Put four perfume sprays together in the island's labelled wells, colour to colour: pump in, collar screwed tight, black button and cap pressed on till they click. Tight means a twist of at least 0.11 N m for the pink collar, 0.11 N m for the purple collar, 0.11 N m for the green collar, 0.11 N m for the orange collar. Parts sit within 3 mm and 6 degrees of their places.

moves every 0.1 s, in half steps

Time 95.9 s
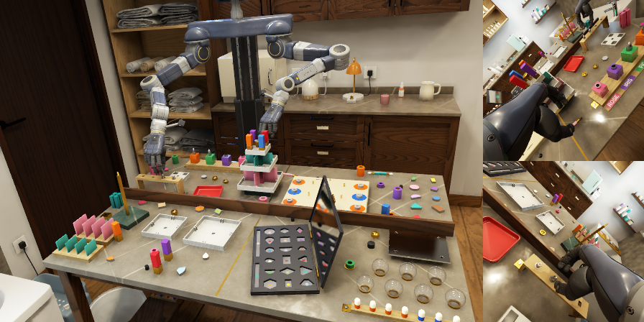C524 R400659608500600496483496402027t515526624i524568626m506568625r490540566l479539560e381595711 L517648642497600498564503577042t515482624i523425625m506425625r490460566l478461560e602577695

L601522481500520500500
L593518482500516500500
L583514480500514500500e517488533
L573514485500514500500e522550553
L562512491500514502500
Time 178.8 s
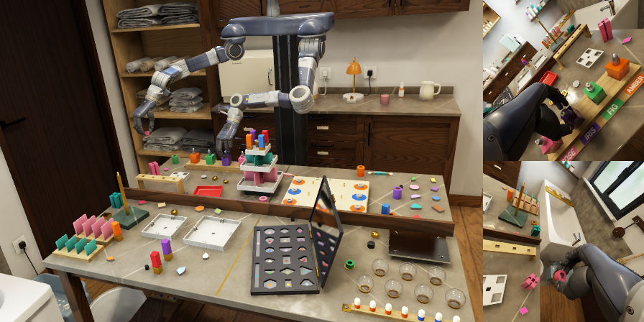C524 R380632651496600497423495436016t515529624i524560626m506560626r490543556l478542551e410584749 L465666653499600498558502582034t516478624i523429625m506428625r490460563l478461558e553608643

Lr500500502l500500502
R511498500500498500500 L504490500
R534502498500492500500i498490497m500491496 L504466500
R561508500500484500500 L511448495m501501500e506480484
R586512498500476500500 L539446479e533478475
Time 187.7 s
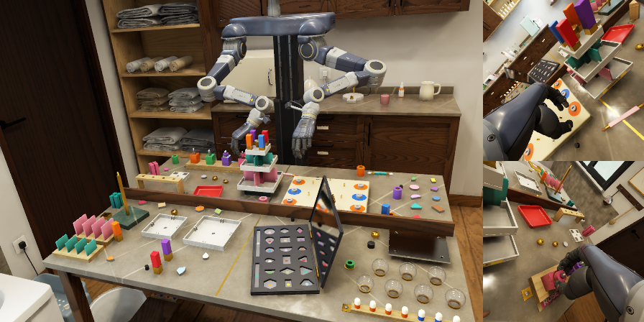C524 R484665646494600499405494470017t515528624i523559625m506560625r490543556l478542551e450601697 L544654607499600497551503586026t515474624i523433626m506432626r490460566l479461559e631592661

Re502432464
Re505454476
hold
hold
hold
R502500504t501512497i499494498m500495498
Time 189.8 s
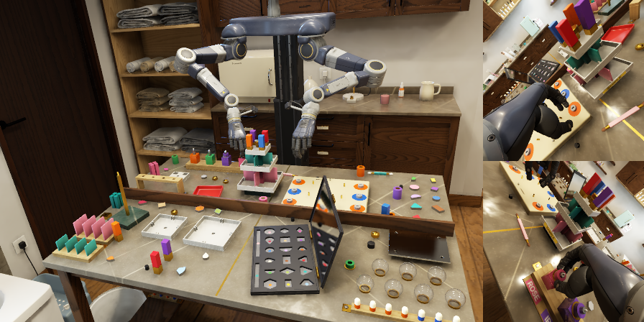C524 R484665646499600494518495402020t516528625i524563626m507563626r490540566l479539560e425567706 L544654607499600497551503586026t515474624i523433626m506432626r490460566l479461559e631592661

R500500500499548498500t501514496i499494498m499495497r500500497l500500497e512534488
R503500501500586500500t501519494i498492497m499493496e533562471
R501498502500606500500r500500497l501500497e554572458
R500498500501610502500t502517495i498491497m500491496r500500497l501501498
R501500502501610502500i499491497m500490496l501501498e580564453
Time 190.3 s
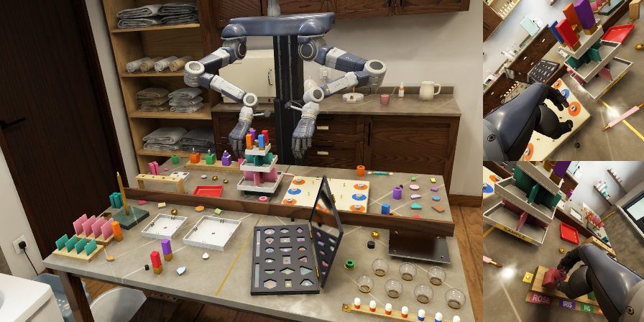C524 R484665646496600496447495416017t514531624i523562626m506563625r490540562l479540556e435582699 L544654607499600497551503586026t515474624i523433626m506432626r490460566l479461559e631592661

R501500502501612502500r500500497l500500498
R499498503501612502500r500500497l500500498e584552467
R498500505501602502500
R500498504501564502500t503517495r500501497l500501498
hold
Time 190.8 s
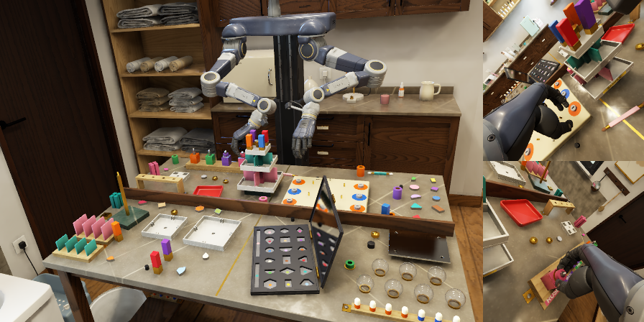C524 R484665646494600502401494489017t514530624i524562625m506563625r490540558l479540553e454594691 L544654607499600497551503586026t515474624i523433626m506432626r490460566l479461559e631592661

hold
Rt503517495r499501499l500501499
hold
Rt502513496i499494498m500493497r500501499
Rt501504499i500498499m500498499r501500500
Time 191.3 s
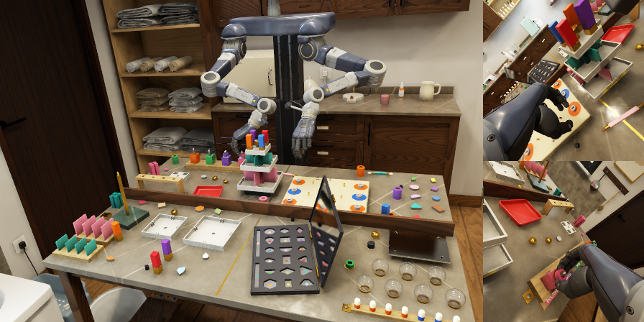C524 R484665646494600502401494490017t515530624i524562625m506563625r490542557l478542551e454594691 L544654607499600497551503586026t515474624i523433626m506432626r490460566l479461559e631592661

Rt500499500i500501500m500501500l500499501
Rt500498500i500502500m500502500
R499500503500494500500t500497500i500503500m500504500
R499500503497456499500t500496500i500504500m500505500e470482506
R499498503497414499500t500495500i499506500m500505500r499500503l501499502
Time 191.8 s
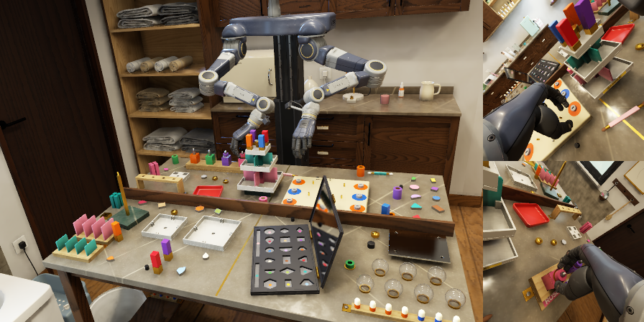C524 R484665646494600500406494468026t514526624i525566625m506568626r491542557l478541552e451592692 L544654607499600497551503586026t515474624i523433626m506432626r490460566l479461559e631592661

R498498505500394500500t500497500r499499504l501498503e424450526
R500498504500392500500r499499507l501499505
R500498504500392500500e422440542
R500498504499392498500t501504500i500496500m500495500r500500505l500500504e428434546
R500500504499392498500t501505500i500495500r500500503e437428546
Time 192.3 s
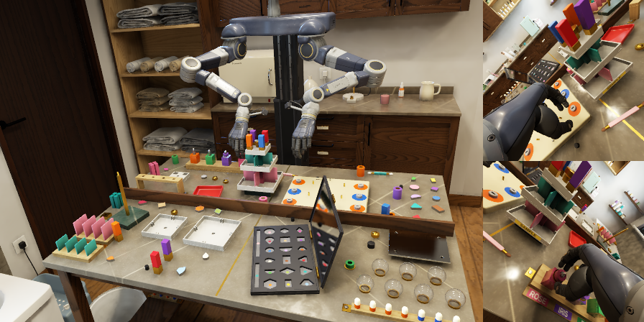C524 R484665646497600495479494402028t515525624i524568625m506568626r490540565l479539558e431577701 L544654607499600497551503586026t515474624i523433626m506432626r490460566l479461559e631592661

R500500504499398498500i500495500m500494500
R499496503499436498500t500504500i500495500m500494500e471468530
R498496501499478498500t500503500i500495500m500494500e483500520
Rt500499500i500495500m500497499
R500500500500508500500t500501500i500499500
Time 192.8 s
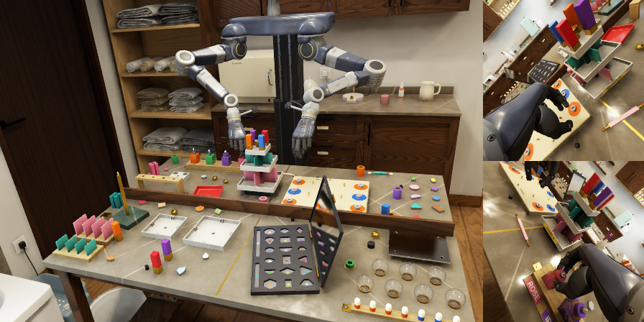C524 R484665646500600494518494402020t515528625i524563626m506563626r490540566l478539559e424570708 L544654607499600497551503586026t515474624i523433626m506432626r490460566l479461559e631592661

R500500500500546500500t501508498i499497499m500496498r500500499l500500499
R500500500500584500500t501516496i499495498m500493498r500500497l501500497e528570479
R501500502500602500500t502518495i499493498m500492497e554574459
R501498502500610500500t502517495i499493497m500490496r500500497
R501498502501612502500i499492497r500500497l501501497e582568452
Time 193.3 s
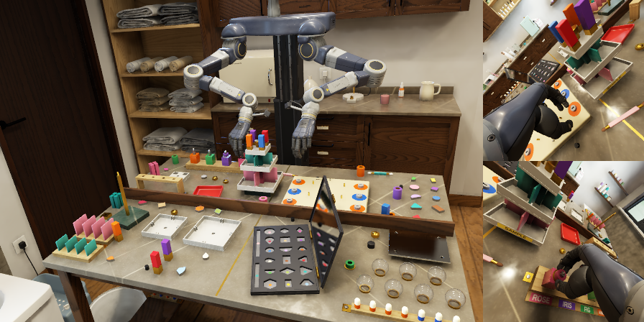C524 R484665646496600497439495421018t515530624i524562625m507563626r490540563l479539556e433586702 L544654607499600497551503586026t515474624i523433626m506432626r490460566l479461559e631592661

R501500502501610502500e591546448
R501500502501610502500r500500497e590536455
R499500503501606502500i498493498r500501497l500500498
R500500504501570502500
R500500504500526500500t503516495r500501497l500500498
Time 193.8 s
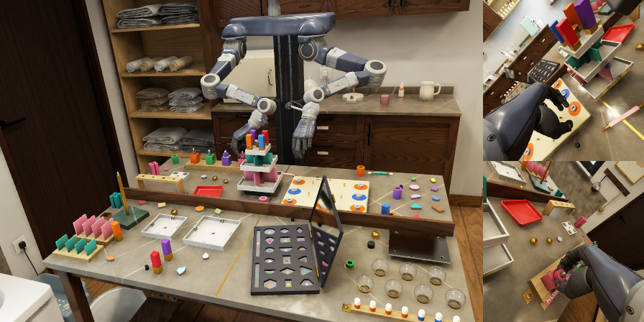C524 R484665646494600502401494490018t515530624i524562625m507563626r490541559l479540553e454597693 L544654607499600497551503586026t515474624i523433626m506432626r490460566l479461559e631592661

R500498504
hold
Rr500501499l500501499
hold
Rt502513496i499494498m499492496
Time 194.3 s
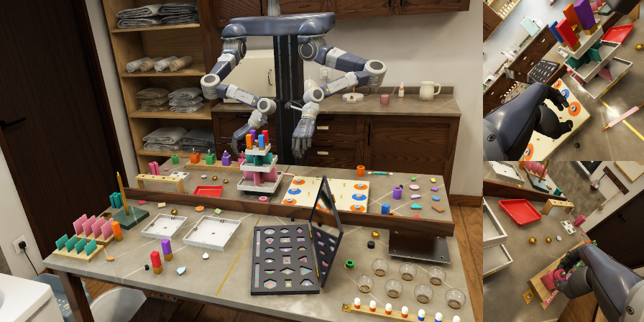C524 R484665646494600502401494490018t515530624i524562625m507563626r490542557l478541551e454597693 L544654607499600497551503586026t515474624i523433626m506432626r490460566l479461559e631592661

Rt501505499i500498499m500497499
Rt500499500i500501500m500501500r500499500l500499501
Rt500498500i500502500m500502500
R498498501500496500500t500497500i500503500m500504500
R498498501500460500500t500496500i500504500m500505500e472482505
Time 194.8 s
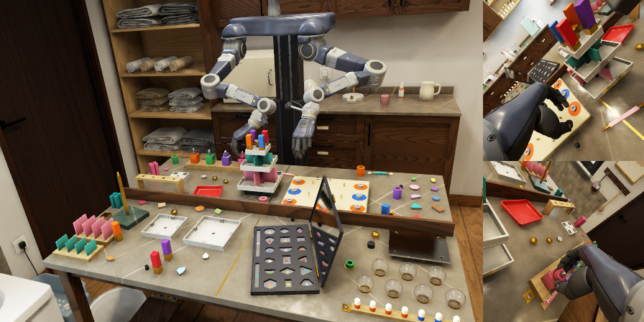C524 R484665646494600502401494489022t515528624i524565625m507565626r490541557l478540552e454597693 L544654607499600497551503586026t515474624i523433626m506432626r490460566l479461559e631592661

R499500503498416501500t500495500i500506500m500507500r500499502l501499503e440466517
R498498505497396499500t500497500m500504499r500499506
R499498507499392498500e417448535
R501498506500392500500l500501504e421436538
R500500504500392500500t500504500i500496500m500496500r499500505l500500505e426432545
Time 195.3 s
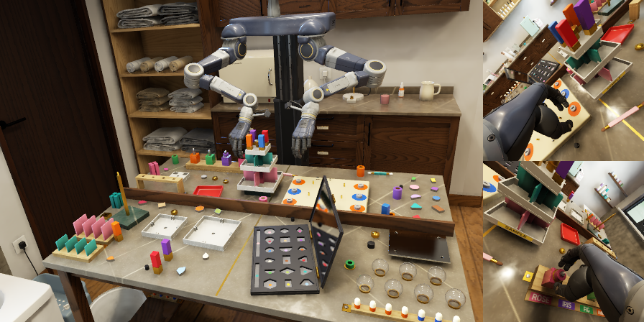C524 R484665646495600496458494410032t515523624i524571625m507570625r490540563l479539556e434584700 L544654607499600497551503586026t515474624i523433626m506432626r490460566l479461559e631592661

R501498502499392498500t500505500i500495500m500495500e433426548
R499498503499396498500i500495500r500500503
R497498503499432498500t500504500i500495500m500495500e469462530
R498498501499474498500t500503500i500495500m500495500e487498516
Rt500503500i500495500m500495500
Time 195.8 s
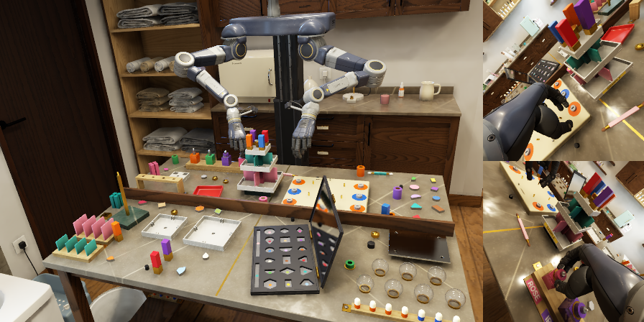C524 R484665646499600494518494402020t515529624i524564626m507564625r490540566l479539560e423572709 L544654607499600497551503586026t515474624i523433626m506432626r490460566l479461559e631592661

R500498500500506500500t500502499i499499499m500499499
R500498500500542500500t500509497i499497498m499497498r500500498l500500498
R503498501500582500500t501516495i499494498m499494497r500500497l501500497e528576484
R501498502500602500500t502517495i499492498m499492497e552580465
R500500500498608501500r500500497l501501497e571574452
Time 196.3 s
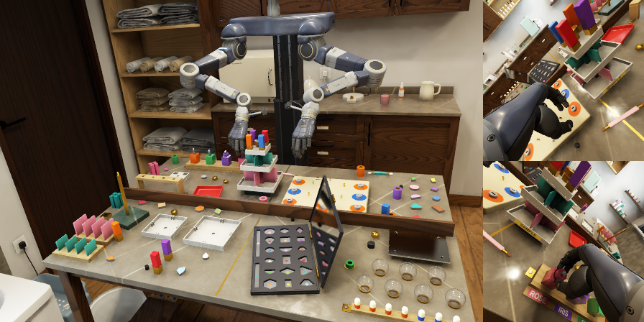C524 R484665646497600496459495409017t515531624i524563625m506564625r490540563l479539557e429585706 L544654607499600497551503586026t515474624i523433626m506432626r490460566l479461559e631592661

R500500500500610500500m500491497r500500497
R501500502501612502500l500500498e592552450
R499500503501612502500r500500497l500500498e594532451
R501498502501608502500
R500498504501574502500m500491496r500500497l500501498
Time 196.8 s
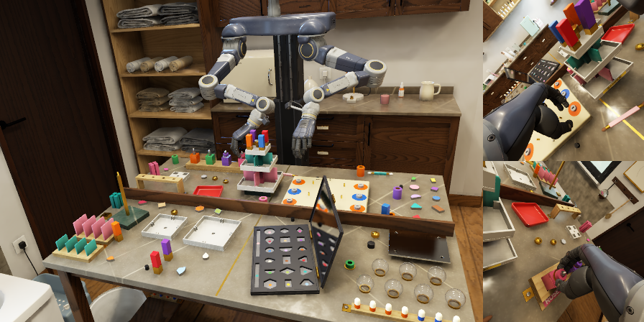C524 R484665646494600501401494485017t514531624i524563625m506564626r491540559l479540554e451598695 L544654607499600497551503586026t515474624i523433626m506432626r490460566l479461559e631592661

hold
hold
R499498503500500500500t503515496r499501499l500501498
hold
Rt503513497i499493498m499492497r500501499
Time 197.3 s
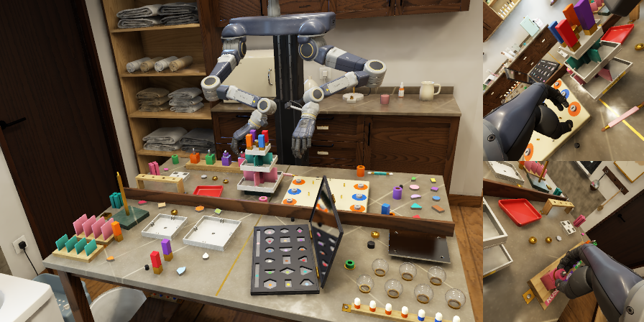C524 R484665646494600502401494490017t515531624i524562625m506564626r490541557l478541551e455599694 L544654607499600497551503586026t515474624i523433626m506432626r490460566l479461559e631592661

Rt501505499i499497500m500497499l500500501
Rt499500500i500501500m500501500r501499501
Rt499498500i500502500m500502500r500499501
R497498503498496501500t500497500i500503500m500504500
R499498503497464499500t500496500i500504500m500504500l500499500e472486505
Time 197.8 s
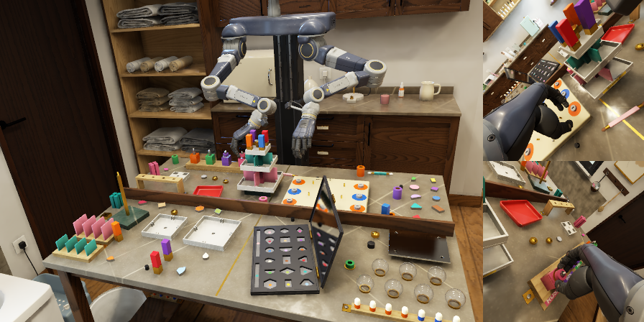C524 R484665646494600501401494486023t514528624i524565626m506566626r490540558l478541552e454599694 L544654607499600497551503586026t515474624i523433626m506432626r490460566l479461559e631592661

R499500503499420498500t500495500i500505500m500505500r500500502l501498502
R498500505500396500500t500496500r500501504l501499504e420460527
R498498505500392500500r500501505
R500498504500392500500r500499503l500500502e418440542
R502498504499392498500t501503500i500496500m500497500r500500505l500499504e424432546
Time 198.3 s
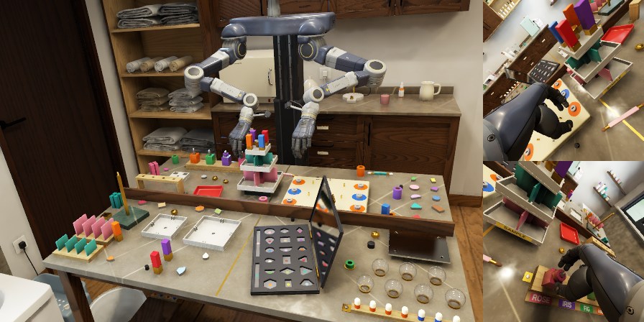C524 R484665646495600496447494415032t514523624i524570626m506571626r491540563l479540556e434588702 L544654607499600497551503586026t515474624i523433626m506432626r490460566l479461559e631592661

R500498504499392498500t501505500i500494500m500494500e433424546
R500498504499394498500i500494500
R499498503499428498500t500504500i499494499m500494499e469456529
R497498499499472498500t500503500i499494499m500494499e486492517
Rt500504500i500496500m500494500
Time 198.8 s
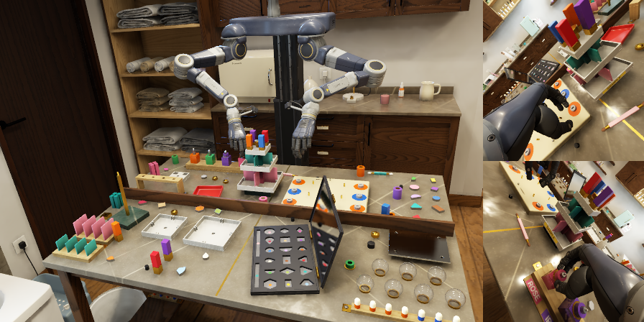C524 R484665646499600494518494402020t515528625i524562625m506563625r491540566l479539560e422574711 L544654607499600497551503586026t515474624i523433626m506432626r490460566l479461559e631592661

R500498500500504500500t500504499i500498499m500499499r499500499
R501500502500538500500t501511497i499497499m500497498r499500497l500501498
R501500502500578500500t501515495i499494497m500495496l501500497e528578488
R501498502500600500500t502515495m500493497r500500497l501501497e551582467
R500498500498608501500t502515495i499492497m500491496r500500497l501501497
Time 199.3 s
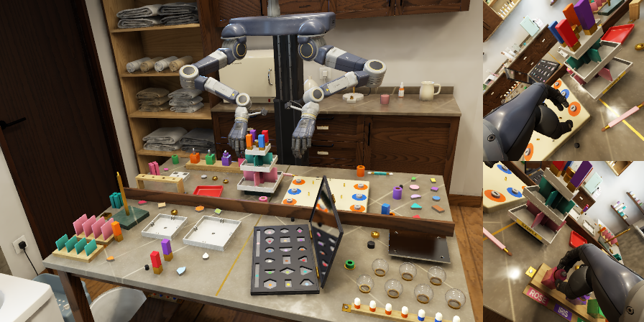C524 R484665646497600496461495408018t515530624i524562625m506564625r490540563l479539557e428587708 L544654607499600497551503586026t515474624i523433626m506432626r490460566l479461559e631592661

R502498499500612500500t502514496e587568448
R501500502501612502500r500500497l500500498e593544443
R501500502501610502500r500500497l500500498
R499498503501608502500e591532463
R498498505501578502500t503514496i498493498r500501497l500501498
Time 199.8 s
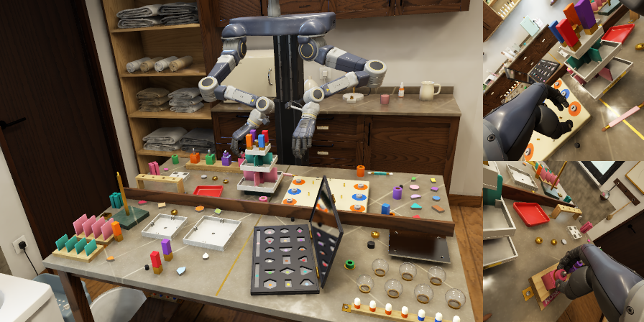C524 R484665646494600501402494483017t514530624i524562625m507564625r490540559l479540554e451601696 L544654607499600497551503586026t515474624i523433626m506432626r490460566l479461559e631592661

R500498504501534502500
hold
Rr500501498l500501498
Rt503513496m499492497r500501499
Rt501506499i499497500m500496499l500500499
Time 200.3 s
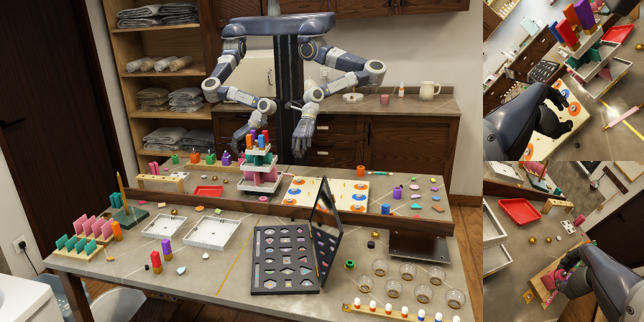C524 R484665646494600502401494491018t515530624i524562625m507564625r490542556l478542551e455602695 L544654607499600497551503586026t515474624i523433626m506432626r490460566l479461559e631592661

R498498501498498501500t500499500i500501500m500501500r500499501l500499501
Rt500498500i500502500m500502500r500499501
Rt500497500i500503500m500504500
R499498503500468500500t500496500i500504500m500504500
R501500502499424498500t500496500i500505500m500505500r500500502l501499502e441478519
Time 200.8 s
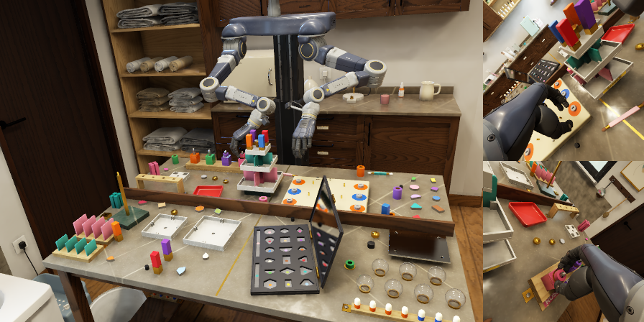C524 R484665646494600500404494473026t515526624i524566625m507568625r490541557l478541552e453601696 L544654607499600497551503586026t515474624i523433626m506432626r490460566l479461559e631592661

R500500504499398498500r500498503l501498503
R499498507500392500500i500503500r500499506l501499505e411450536
R500498504500392500500r500500504
R500498504499392498500t500501501i500498500m500498500r500501505l500500505e418434548
R500498504499392498500t500504501i500495500m500495500
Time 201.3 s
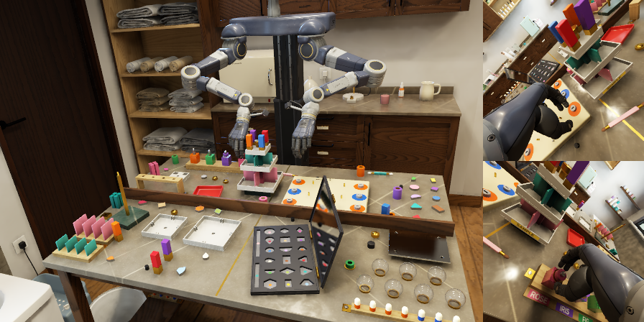C524 R484665646496600495473495404030t515524624i524569625m506570625r490540564l478539558e430588706 L544654607499600497551503586026t515474624i523433626m506432626r490460566l479461559e631592661

R500498504499392498500m500495500
R499498503499424498500t500506500i500495500m500495500
R497496499499468498500t500506500i500495500m500494500e487484514
Rt500505500i500495500m500495500
R500498500499502498500t500502499i500499499m500499499
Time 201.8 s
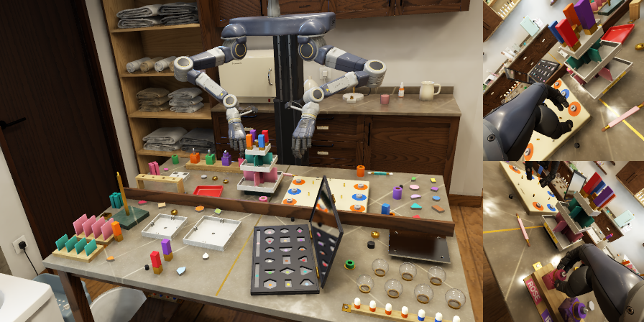C524 R484665646499600494518495402019t515529625i524563626m507564626r490540566l478539560e421578713 L544654607499600497551503586026t515474624i523433626m506432626r490460566l479461559e631592661

R501500502500534500500t501509497i499497499m500496498r500500499l501500499e508534499
R500500500500574500500t501516495i499494498m499494497r500500497l501500497
R502498499500598500500t502519494i498492497m499491496e554586468
R500498500498608501500r500500497e575576451
R501498502499612503500i498491498m500490496r500500497l501500497
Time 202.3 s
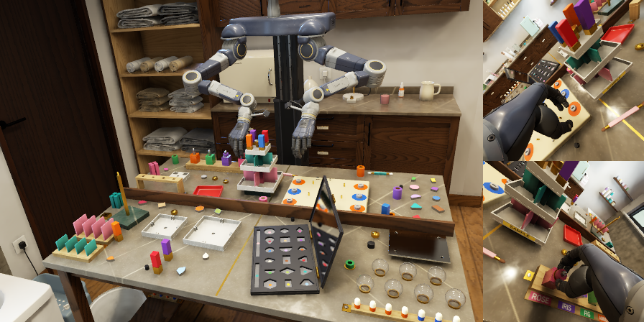C524 R484665646496600496445494417017t514531624i523563625m506564626r490540562l479539557e431594708 L544654607499600497551503586026t515474624i523433626m506432626r490460566l479461559e631592661

R501500502501612502500e596548444
R499500503501612502500i499491498r500500497
R498498501501610502500r500500497l500500498e595528457
R500500504501580502500
R500498504501536502500
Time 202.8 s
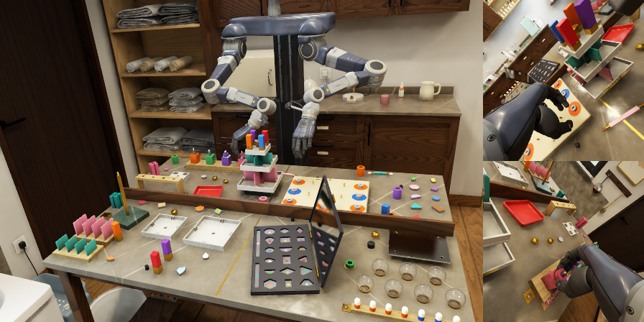C524 R484665646494600502401494489017t514531624i524562626m506564626r491540558l479539553e454604696 L544654607499600497551503586026t515474624i523433626m506432626r490460566l479461559e631592661

Rr499501498l500501498
hold
hold
hold
Rt504516495r500501499l500501500
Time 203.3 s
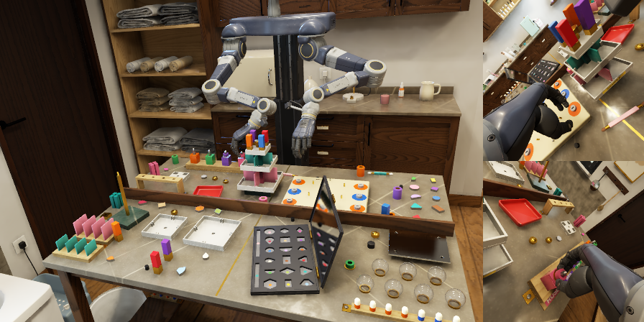C524 R484665646494600502401494490017t514531624i524562626m506564626r490541557l479540552e455604696 L544654607499600497551503586026t515474624i523433626m506432626r490460566l479461559e631592661

Rt502508498i499496499m500495498r500501500
Rt499500500i500501500m500501500r500499500l500499500
Rt499498500i500502500m500502500r500499500l500499500
R499500503498494501500t500497500i500503500m500503500
R499500503497456499500t500496500i500503500m500504500e463488511
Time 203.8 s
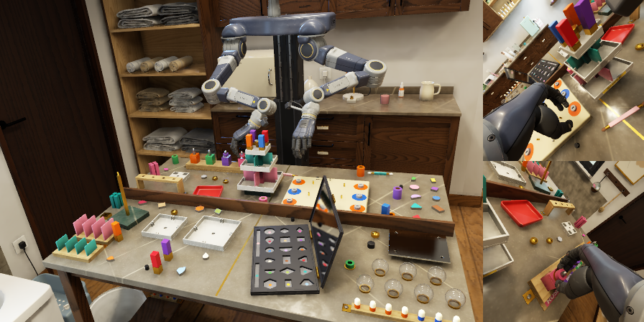C524 R484665646493600501401494488022t514529624i524565626m506566626r490540557l478540552e455604696 L544654607499600497551503586026t515474624i523433626m506432626r490460566l479461559e631592661

R499500503499414498500t501494500i500507500m500505500r500500503l501500502
R500498504500394500500i500505500r500499504l501500503e413464535
R501498506500390500500r500500507
R500498504500392500500l500499505e409442547
R500498504499392498500t500505500i500494499m500495499r500501505l500499505e416426547
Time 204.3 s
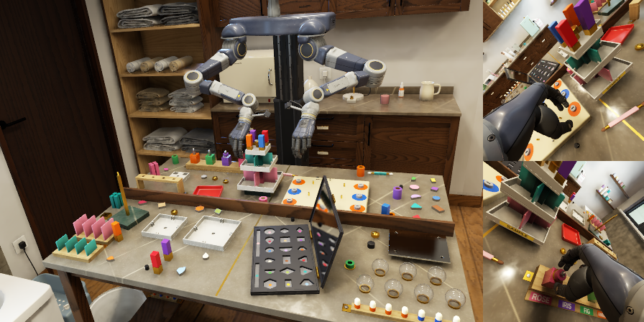C524 R484665646495600496460494409033t515523624i524571626m506571626r490540563l478539556e433594706 L544654607499600497551503586026t515474624i523433626m506432626r490460566l479461559e631592661

R500498504499392498500i500493499m500494499
R500498504499400498500i500493500m500494500r500500502
R499496503499436498500t500504500i500495500m500495500e473456523
R497496499499476498500t500504500i500495500m500495500
Rt500502500i499500500m500495500e498504505
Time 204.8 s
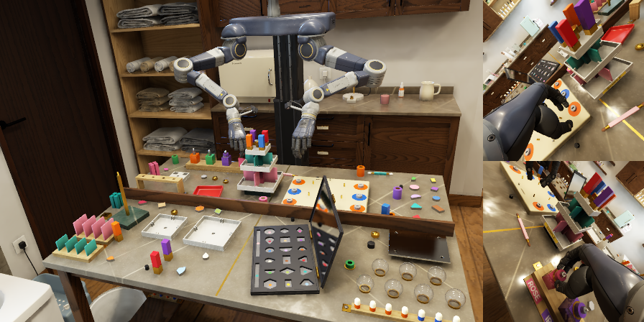C524 R484665647499600494518494402020t515528625i524563626m506564626r490540566l478539559e421579714 L544654607499600497551503586026t515474624i523433626m506432626r490460566l479461559e631592661

R500500500500510500500t501504499i499498499m500498499
R500500500500546500500t501511497i499495499m500496498r500500498l501501498
R500500500500584500500t501513496i499493498m500495497r500500497e539582484
R501498502500604500500t502513496i499493498m499493497l501501497
R502498499498610501500t502514496i499492497m499492496r500500497e581574450
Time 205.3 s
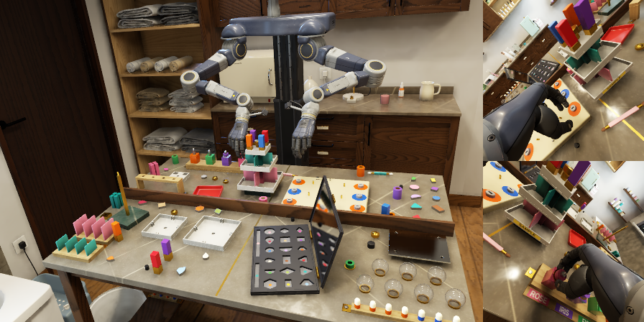C524 R484665646497600496467495406018t514530624i524562626m506564626r490540564l479540557e428595712 L544654607499600497551503586026t515474624i523433626m506432626r490460566l479461559e631592661

R500500500501610502500t503515495m499491496r500500497l500500498e593556443
R501500502501610502500l500500498e597538441
R499500503501612502500r500500497l500500498
R499498503501606502500l500501498e591524459
R500498504501568502500
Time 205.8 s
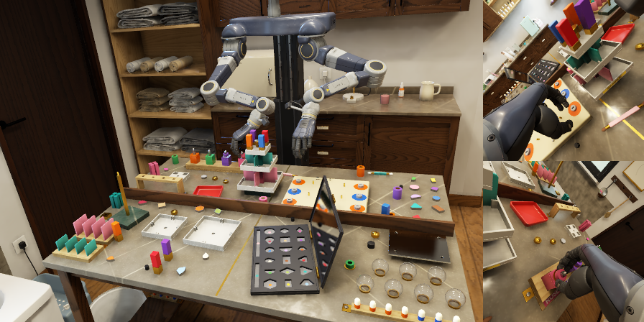C524 R484665646494600502401494485017t514530624i524562625m506563625r490540559l479540554e453606699 L544654607499600497551503586026t515474624i523433626m506432626r490460566l479461559e631592661

R500498504499526503500r500501497l500501498
hold
hold
Rt502515496i498492498r499501499l500501499
hold
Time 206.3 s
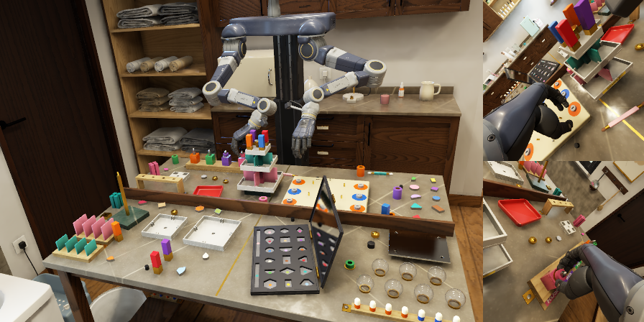C524 R484665646493600502401494491017t514530624i524562625m506563625r490541557l478542552e456606697 L544654607499600497551503586026t515474624i523433626m506432626r490460566l479461559e631592661

Rt502512497i498493498m500493497r500501499
Rt501505499i500497499m500497499r501500500
R499498503499498498500t500499500i500501500m500501500l500499501
Rt500498500i501502500m500502500
R499498503500496500500t500497500i500503500m500504500
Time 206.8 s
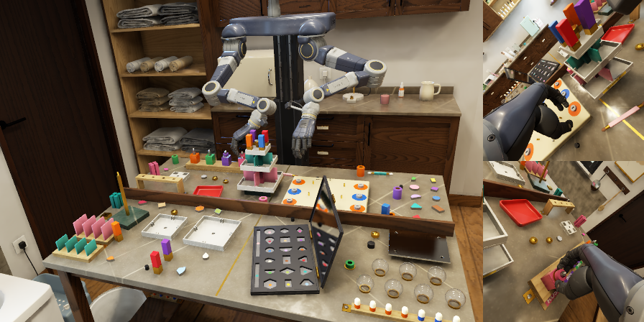C524 R484665646494600501401494489021t514528624i525564626m506564625r491541557l478541552e455606698 L544654607499600497551503586026t515474624i523433626m506432626r490460566l479461559e631592661

R499500503500460500500t500496500i500504500m500505500
R499498503500418500500t500495500i500506500m500505500r500498503l501499502e433482526
R500498504500396500500t501497500i499505500r499499506l501498503e411466536
R500498504500392500500l500499502e405454543
R500500504499392498500r500499504l501498503e407446548
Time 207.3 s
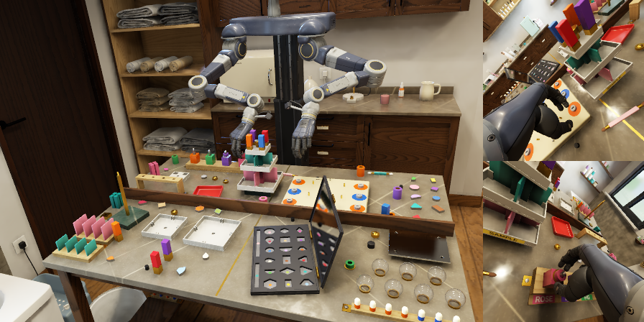C524 R484665646495600497440494420031t515524624i524570626m506570625r490540562l478539555e438600705 L544654607499600497551503586026t515474624i523433626m506432626r490460566l479461559e631592661

R500500504499392498500t500503500i500496500m501497500r500500505l500500505e415434549
R500498504499392498500t500505500i500494500m501495500
R499496503499398498500e442412533
R499496503499432498500t500504500i500494500m500495500
R498496501499472498500i500494500m500495500
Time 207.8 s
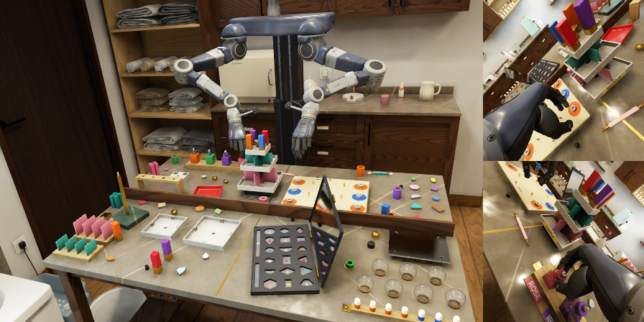C524 R484665647499600494517495402021t515528624i524563626m507564626r490540566l478539560e421581714 L544654607499600497551503586026t515474624i523433626m506432626r490460566l479461559e631592661

Rt500503501i500494500m500495500
R500498500500504500500t500504499i499497499m500498499r500500499
R500500500500538500500t501511497i499496498m499496498r500500497l501500498e512540497
R500500500500578500500t502518494i499493497m499494496e534578488
R500500500500602500500m499492496r500500497l501500497e558588469
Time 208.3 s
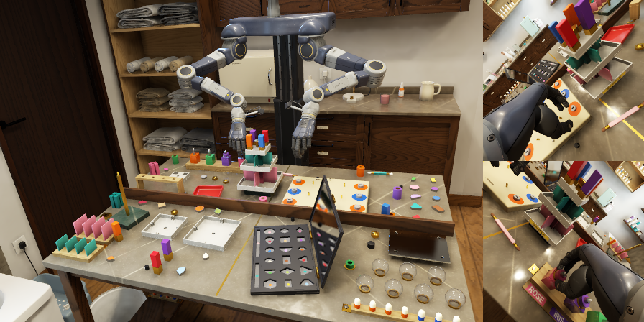C524 R484665646498600495490495401018t515530624i524562626m506564626r490540564l479539558e424588714 L544654607499600497551503586026t515474624i523433626m506432626r490460566l479461559e631592661

R500498500498608501500t502517495i498490497m500490496r500500497
R500498500499610503500t502516495r500500497l501500498e591568448
R501500502501612502500r500500497l500500498
R501500502501612502500r500500497l500500498e601542452
R500500504501610502500
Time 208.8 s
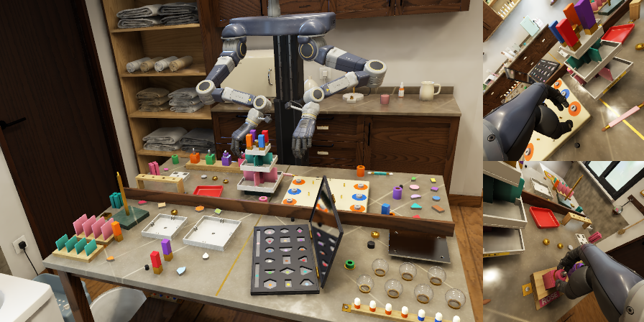C524 R484665646494600500406495466017t514530624i524561626m506563626r490540560l479540555e447606701 L544654607499600497551503586026t515474624i523433626m506432626r490460566l479461559e631592661

R500498504501578502500r500501497l500501498
R501500506501532502500
hold
Rt503516495r500501499l500501498
hold
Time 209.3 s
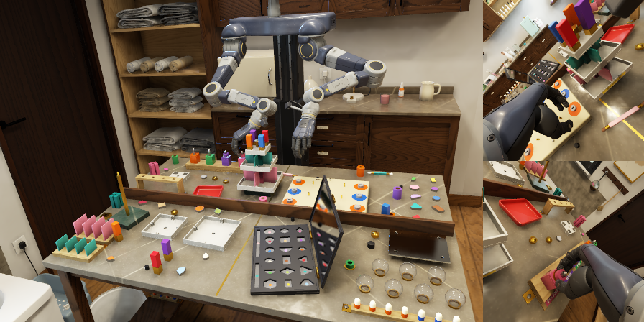C524 R484666646494600502401494490017t514530624i524561626m506563626r490541557l478541552e456608698 L544654607499600497551503586026t515474624i523433626m506432626r490460566l479461559e631592661

hold
Rt503514496i499491497m500491496r499501499
R498498501t501507499i499496499m500496499
Rt500499500i500501500m500501500r500499500
R499498503499494498500t500498500i499502500m500502500r501499501e493494499
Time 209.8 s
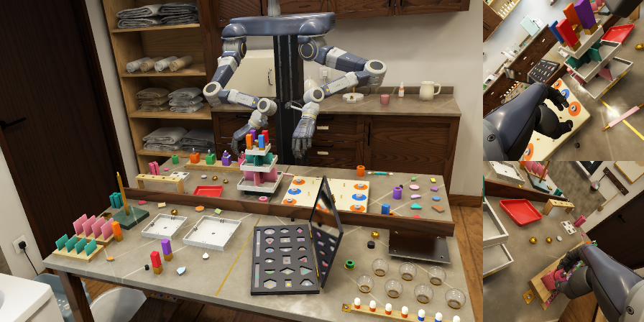C524 R484665646494600502401494489020t514529624i524562626m506564626r490541557l478541551e456608698 L544654607499600497551503586026t515474624i523433626m506432626r490460566l479461559e631592661

R499498503499456498500t500498500i500503500m500504500e461488510
R499498503497414499500t500497500i500504500m500504500
R498498505498394501500t500495500i500507500m500506500r500499502l500500502e410468538
R498500505500392500500m500504500r500498503l500499503
R500500504500392500500t501498500r499499506l500498506e407444548
